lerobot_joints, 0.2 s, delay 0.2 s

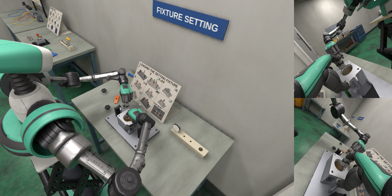R joints 32 68 -49 112 111 -47 -60, 388 -149 157, 5 28 -96, 21 94 28, 44, tips 15 17 124, 24 76 125, 7 77 125, -10 40 66, -22 39 59. L joints 52 16 -49 60 108 -92 -79, 438 -7 158, -31 -33 -89, 33 84 -43, 48, tips 15 -16 125, 23 -78 125, 7 -78 125, -10 -40 66, -22 -39 59. Torso joints 389. Base. Camera 8 -691 963, 50 53 -68, 73 -68 0
{"right_j1.pos": 32.0, "right_j2.pos": 68.0, "right_j3.pos": -48.6, "right_j4.pos": 112.5, "right_j5.pos": 111.3, "right_j6.pos": -47.1, "right_j7.pos": -59.7, "right_grip.pos": 46, "right_thumb_x.pos": 15.0, "right_thumb_y.pos": 17.4, "right_thumb_z.pos": 124.4, "right_index_x.pos": 23.5, "right_index_y.pos": 76.4, "right_index_z.pos": 124.9, "right_middle_x.pos": 6.5, "right_middle_y.pos": 76.6, "right_middle_z.pos": 125.2, "right_ring_x.pos": -9.8, "right_ring_y.pos": 40.2, "right_ring_z.pos": 65.6, "right_little_x.pos": -21.5, "right_little_y.pos": 39.2, "right_little_z.pos": 59.4, "left_j1.pos": 51.8, "left_j2.pos": 16.1, "left_j3.pos": -48.8, "left_j4.pos": 59.8, "left_j5.pos": 107.6, "left_j6.pos": -91.6, "left_j7.pos": -79.4, "left_grip.pos": 50, "left_thumb_x.pos": 14.7, "left_thumb_y.pos": -15.5, "left_thumb_z.pos": 124.6, "left_index_x.pos": 23.2, "left_index_y.pos": -78.3, "left_index_z.pos": 125.2, "left_middle_x.pos": 6.6, "left_middle_y.pos": -78.2, "left_middle_z.pos": 125.5, "left_ring_x.pos": -9.6, "left_ring_y.pos": -40.2, "left_ring_z.pos": 65.9, "left_little_x.pos": -21.5, "left_little_y.pos": -39.1, "left_little_z.pos": 59.1, "t1.pos": 388.6, "forward.pos": 0.0, "left.pos": 0.0, "turn_left.pos": 0.0}

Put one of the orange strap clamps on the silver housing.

{"right_j1.pos": 31.3, "right_j2.pos": 71.6, "right_j3.pos": -46.2, "right_j4.pos": 113.8, "right_j5.pos": 115.4, "right_j6.pos": -48.3, "right_j7.pos": -61.1, "right_grip.pos": 46, "right_thumb_x.pos": 15.1, "right_thumb_y.pos": 16.8, "right_thumb_z.pos": 124.4, "right_index_x.pos": 23.5, "right_index_y.pos": 76.7, "right_index_z.pos": 125.4, "right_middle_x.pos": 6.5, "right_middle_y.pos": 76.3, "right_middle_z.pos": 125.3, "right_ring_x.pos": -9.8, "right_ring_y.pos": 39.8, "right_ring_z.pos": 65.5, "right_little_x.pos": -21.1, "right_little_y.pos": 39.2, "right_little_z.pos": 59.4, "left_j1.pos": 53.2, "left_j2.pos": 17.4, "left_j3.pos": -47.6, "left_j4.pos": 60.1, "left_j5.pos": 108.5, "left_j6.pos": -93.8, "left_j7.pos": -78.4, "left_grip.pos": 50, "left_thumb_x.pos": 15.0, "left_thumb_y.pos": -15.7, "left_thumb_z.pos": 124.5, "left_index_x.pos": 23.2, "left_index_y.pos": -78.5, "left_index_z.pos": 125.2, "left_middle_x.pos": 6.6, "left_middle_y.pos": -78.4, "left_middle_z.pos": 125.5, "left_ring_x.pos": -9.6, "left_ring_y.pos": -40.4, "left_ring_z.pos": 65.9, "left_little_x.pos": -21.4, "left_little_y.pos": -39.1, "left_little_z.pos": 59.1, "t1.pos": 388.5, "forward.pos": 0.0, "left.pos": 0.2, "turn_left.pos": 0.0}
